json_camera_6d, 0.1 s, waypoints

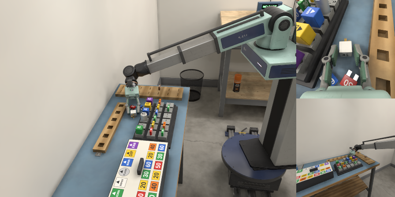R -75 65 1280, 9 89 -45, -100 9 -2, 37. Base. Camera 1588, -6 -84 -54
{"arm": {"position": [-0.075, 0.065, 1.280], "rotation": [-0.023, -0.451, -0.892, -0.996, 0.090, -0.019], "gripper": 0.037}, "base": [0.000, 0.000, 0.000]}

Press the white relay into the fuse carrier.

{"arm": {"position": [-0.075, 0.067, 1.281], "rotation": [-0.023, -0.450, -0.893, -0.996, 0.089, -0.020], "gripper": 0.000}, "base": [0.000, 0.000, 0.000]}
